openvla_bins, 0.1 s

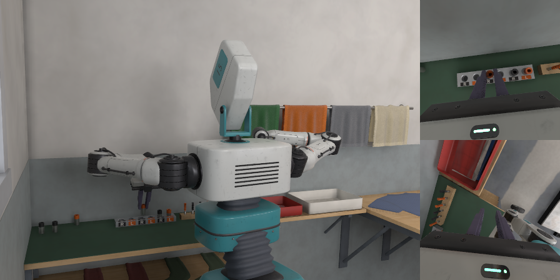R 193 228 1713, -7 96 25, 65 24 -72, 34. L -306 300 1775, -19 82 54, 93 -3 37, 21. Base. Camera 609, 2 -99 -13

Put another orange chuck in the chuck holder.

128 128 128 128 128 128 68 134 129 131 128 129 128 0 128 128 128
